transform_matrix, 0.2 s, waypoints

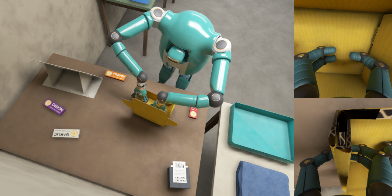R 479 -68 18, 28 10 -95, -18 98 5, 16, tips 0 -16 128, 12 19 131, -12 17 131. L 463 84 2, 4 -2 -100, -15 99 -3, 29, tips 0 23 129, 12 -23 131, -12 -23 131. Base. Camera 948 247 1146, -42 -22 -88, -56 83 5
right matrix: -0.943 -0.176 0.282 0.479 -0.153 0.983 0.103 -0.068 -0.295 0.054 -0.954 0.018; gripper: 0.016; thumb: 0.000 -0.016 0.128; index: 0.012 0.019 0.131; middle: -0.012 0.017 0.131
left matrix: -0.987 -0.154 0.038 0.463 -0.155 0.988 -0.021 0.084 -0.035 -0.026 -0.999 0.002; gripper: 0.029; thumb: 0.000 0.023 0.129; index: 0.012 -0.023 0.131; middle: -0.012 -0.023 0.131
base: 0.000 0.000 0.000

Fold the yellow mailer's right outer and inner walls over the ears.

right matrix: -0.975 -0.160 0.154 0.479 -0.160 0.987 0.014 -0.068 -0.154 -0.011 -0.988 0.010; gripper: 0.018; thumb: 0.000 -0.017 0.128
left matrix: -0.987 -0.156 0.038 0.462 -0.156 0.988 -0.013 0.085 -0.035 -0.019 -0.999 -0.010; gripper: 0.039; thumb: 0.000 0.026 0.131; index: 0.012 -0.036 0.138; middle: -0.012 -0.022 0.131
